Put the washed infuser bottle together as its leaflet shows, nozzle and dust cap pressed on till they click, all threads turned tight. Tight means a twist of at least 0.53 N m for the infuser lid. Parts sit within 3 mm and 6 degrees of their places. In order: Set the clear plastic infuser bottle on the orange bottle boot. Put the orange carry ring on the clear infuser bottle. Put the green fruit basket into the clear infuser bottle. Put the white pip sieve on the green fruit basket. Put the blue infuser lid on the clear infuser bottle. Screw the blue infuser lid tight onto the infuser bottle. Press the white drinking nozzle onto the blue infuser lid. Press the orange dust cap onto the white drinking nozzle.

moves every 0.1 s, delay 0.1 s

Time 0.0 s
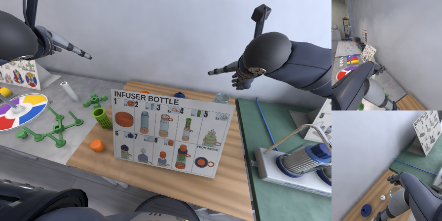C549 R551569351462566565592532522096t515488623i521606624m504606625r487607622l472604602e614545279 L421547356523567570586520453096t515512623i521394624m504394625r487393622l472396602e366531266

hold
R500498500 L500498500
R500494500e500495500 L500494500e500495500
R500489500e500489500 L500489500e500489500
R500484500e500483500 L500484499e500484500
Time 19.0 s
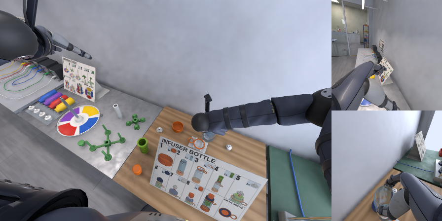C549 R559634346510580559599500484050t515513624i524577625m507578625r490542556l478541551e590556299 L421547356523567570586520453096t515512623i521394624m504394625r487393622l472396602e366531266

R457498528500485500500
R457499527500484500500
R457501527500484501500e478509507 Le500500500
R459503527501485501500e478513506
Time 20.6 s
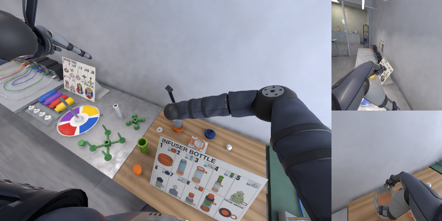C549 R518637372480580556595501532050t515512624i524577625m507578625r490542556l478541551e566561306 L421547356523567570586520453096t515512623i521394624m504394625r487393622l472396602e366531266

R501508500498500500500
R500509499
R500510500
R500510500
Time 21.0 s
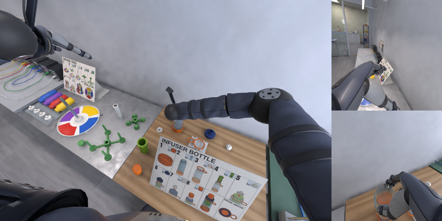C549 R518641372481582554595501532050t515513624i524577625m507578625r490542556l478541551e565563306 L421547356523567570586520453096t515512623i521394624m504394625r487393622l472396602e366531265

R500510499
R500510499
R500509500
R500505500
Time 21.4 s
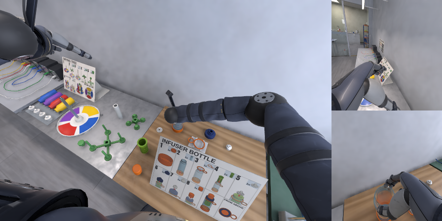C549 R518645372481582554595501532050t515512624i524577625m507578625r490542556l478541551e564567306 L421547356523567570586520453096t515512623i521394624m504394625r487393622l472396602e366531266

hold
hold
R501501500500499500500t501522496i499489498m500489497
Rt499500500i500499500m500499500
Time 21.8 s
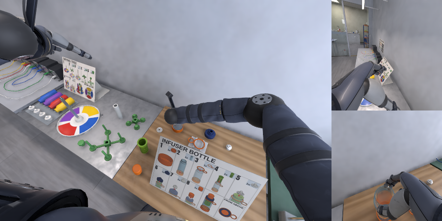C549 R518646372481582554595501532050t515513624i524577625m507578625r490542556l478541551e564567306 L421547356523567570586520453096t515512623i521394624m504394625r487393622l472396602e366531266

Rt500499500i500502500m500502500
R500498498500501500500t500498500i500503500m500503500
R502490493t500498500i500504500m500504500
R504481488t500493499i500508500m500507500r500499502l500499501
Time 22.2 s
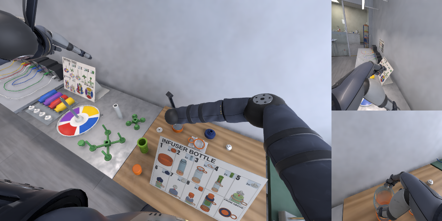C549 R519646371480582554595501532056t516509624i524580625m507580625r490542556l478541551e564567306 L421547356523567570586520453096t515512623i521394624m504394625r487393622l472396602e366531266

R506477485t500490500i500512500m500511500r501497503l501497503
R506478486t500494500i500508500m500508500r500499506l501498505
R503487491r500500504
Rr500500503
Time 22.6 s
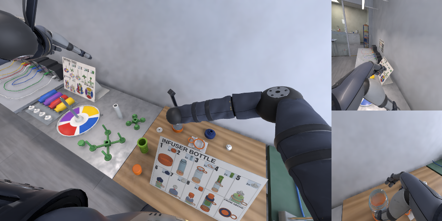C549 R521637366481582554595501532075t516501624i524591625m507590625r490540559l479539554e570560306 L421547356523567570586520453096t515512623i521394624m504394625r487393622l472396602e366531266

Rt500501500r500500502l500501503
R500500501r500500502
Rr500500502l500500501
Rt500499500i499503500m499495499r500500502
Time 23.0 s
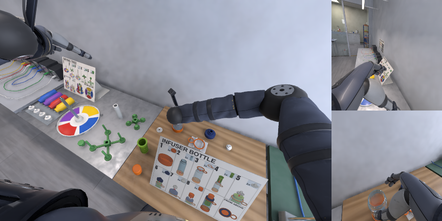C549 R521637365481582554595501532075t515502624i524591625m507591625r490540563l478540558e570560305 L421547356523567570586520453096t515512623i521394624m504394625r487393622l472396602e366531265

Rt499495500i496507500m498478491l501499500
Rt500490500i494512500m499457470
Rt500488499i493511498m500461456r500500501l500500501
Rr500500501l500500502
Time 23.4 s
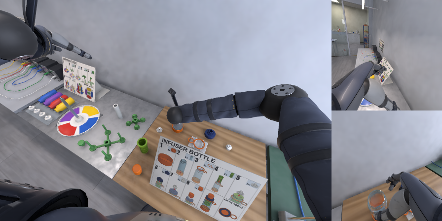C549 R521636365481582554595501532071t515496624i520599625m504566614r490540565l479539558e570560306 L421547356523567570586520453096t515512623i521394624m504394625r487393622l472396602e366531266

Rt500496499m501494482
Ri499501500m500498493
Rm500499495
Rt500503501i499492502m500500496
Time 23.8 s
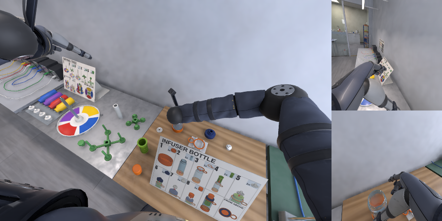C549 R521636365481582554595501532072t515488623i516606623m506544578r490540566l479539560e570560306 L421547356523567570586520453096t515512623i521394624m504394625r487393622l472396602e366531266

R502502498498503500500t500504501i500494502
R506506495495506500500t500504501i500495501
R513514489492510501500t500505501i500497500
R521521483490513501500t500505501i500495501
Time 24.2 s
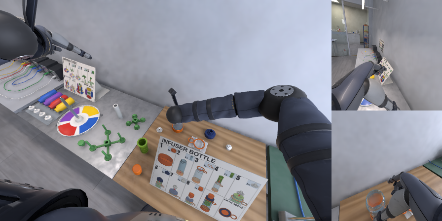C549 R522638364483584552596502528065t515492624i515600625m506544574r490540566l479539560e570560306 L421547356523567570586520453096t515512623i521394624m504394625r487393622l472396602e366531266

R523524481489514501500t500517502i500484502m500500498r500500498l500500498
R523523482488514501500t500502500i500498500m501500500r499500500l501500500
R522522483488514500500t500510501i500489500m500500498r500500499l500500499
R521522483488515500500t500493498i500509498m500500501r500500501l500500501
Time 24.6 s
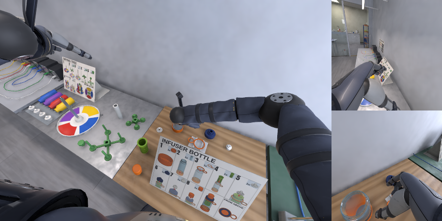C549 R532648356491591540600507507048t515503626i515588627m506544573r490540565l479539559e573566304 L421547356523567570586520453096t515512623i521394624m504394625r487393622l472396602e366531266

R521523483488515501500t500495499
R522523483488515501500
R521524483488515501500
R521526485488514500500
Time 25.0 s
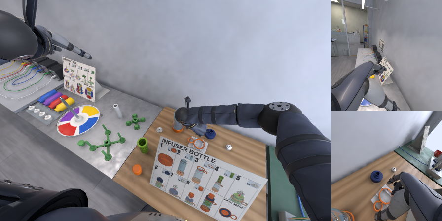C549 R542658348498597524598507482057t515497625i515596625m506544574r490540566l478539560e576573302 L421547356523567570586520453096t515512623i521394624m504394625r487393622l472396602e366531266

R517528488488514500500
R511527492489514501500
R505523496491512501500
R502517499493508500500
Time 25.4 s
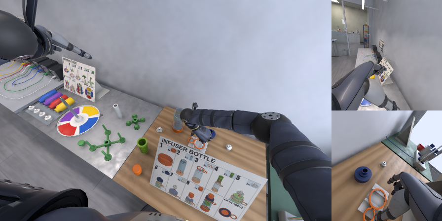C549 R549670342500600507592503460059t515497625i515597625m506544574r490540566l478539560e573582301 L421547356523567570586520453096t515512623i521394624m504394625r487393622l472396602e366531266

R501510500496504500500
hold
hold
hold
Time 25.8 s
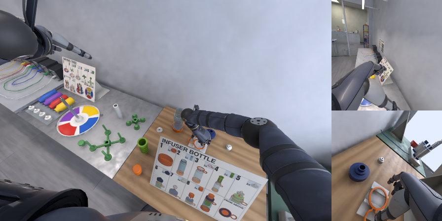C549 R550675341500600500588500453059t515497625i515597625m506544574r490540566l478539560e568586300 L421547356523567570586520453096t515512623i521394624m504394625r487393622l472396602e366531266

hold
hold
R500506500
R500512500500499500500
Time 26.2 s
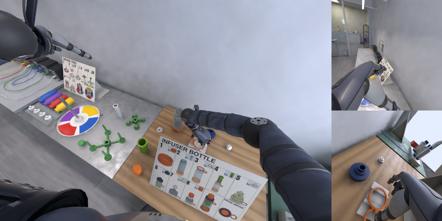C549 R550675341500600500588500453059t515497625i515597625m506544574r490540566l478539560e568586300 L421547356523567570586520453096t515512623i521394624m504394625r487393622l472396602e366531266

R500513500
R500511499
R500510499
R500510500
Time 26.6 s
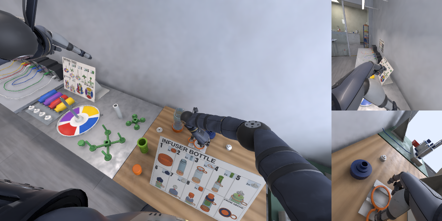C549 R550681341500600500589500454059t515497625i515597625m506544574r490540566l478539560e566589299 L421547356523567570586520453096t515512623i521394624m504394625r487393622l472396602e366531266

R500510500
R500509500
R500505500
R500502500
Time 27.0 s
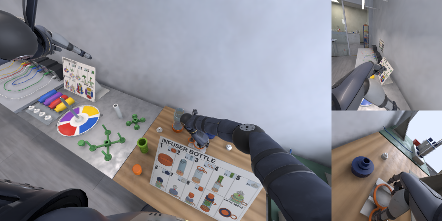C549 R550685341500600500589500454059t515497625i515597625m506544574r490540566l478539560e563592298 L421547356523567570586520453096t515512623i521394624m504394625r487393622l472396602e366531266

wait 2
Rt500503500i500495500
Rt500504500i500494500
Rt500504500i500494500
Rt500504500i500494500
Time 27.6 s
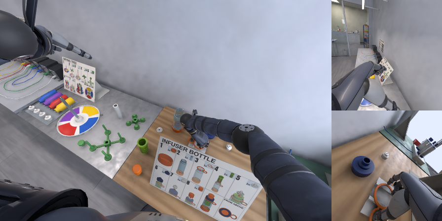C549 R550685341500600500589500454054t515499625i515593625m506544574r490540566l478539560e562592298 L421547356523567570586520453096t515512623i521394624m504394625r487393622l472396602e366531266

Rt500504500i500494501
Rt500503500
Rt500507501i500492501m500500497r500500497l501500497
hold
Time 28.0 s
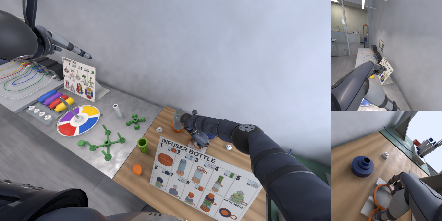C549 R550685341500600500589500454051t515500624i515590626m506544574r490540566l478539560e562592298 L421547356523567570586520453096t515512623i521394624m504394625r487393622l472396602e366531266

Rt500508501m500500497r500500497
Rm500500497r500500497l501500497
Rm500500497
Rm500500497r500500497
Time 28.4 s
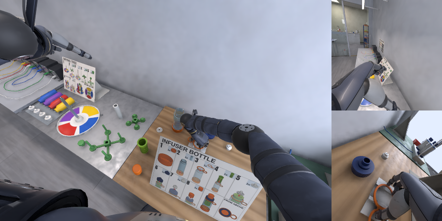C549 R550685341500600500589500454051t515501625i515589626m506544570r490540562l479539556e562592298 L421547356523567570586520453096t515512623i521394624m504394625r487393622l472396602e366531266

Rm500500497r500501497l500501498
R500498500
R501490502500498500500m500500497
R501480505500496500500m500501498r500501499l500501499
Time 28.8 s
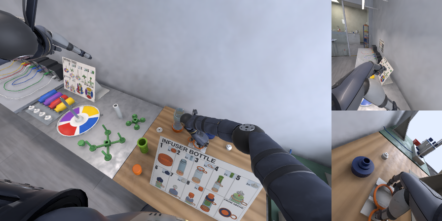C549 R550684341500600500589500454051t515501625i515589626m506544566r490541559l479540553e563592298 L421547356523567570586520453096t515512623i521394624m504394625r487393622l472396602e366531266

R503472512500491500500
R505468519500486500500
R505468523500484500500r499501499
R505469524500483500500
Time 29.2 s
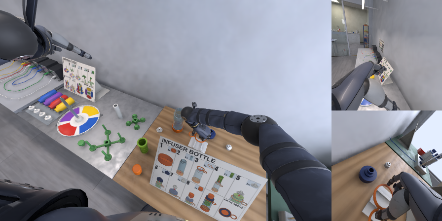C549 R551672348500600500595500469051t515501625i515589626m506545565r490541558l479541552e568584301 L421547356523567570586520453096t515512623i521394624m504394625r487393622l472396602e366531266

R506467525500482500500
R505464526500482500500
R502465525500483500500
R498467523500483500500
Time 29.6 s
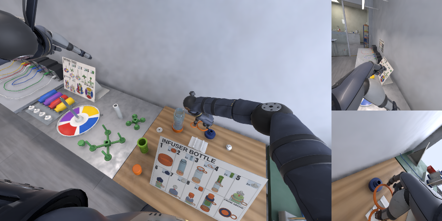C549 R553657359500600500600500496051t515501625i515589626m506545565r490542557l479541552e571573303 L421547356523567570586520453096t515512623i521394624m504394625r487393622l472396602e366531266

R494471519500482500500
R490474516500482500500
R486478511500482500500
R482482508501482500500
